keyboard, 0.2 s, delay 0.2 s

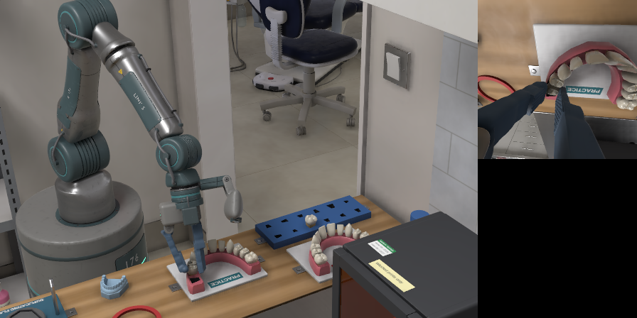R -130 917 1286, 11 92 -38, 98 -3 20, 19. Camera 958, -2 46 89, 100 4 0

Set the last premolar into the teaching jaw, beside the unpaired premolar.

> x19
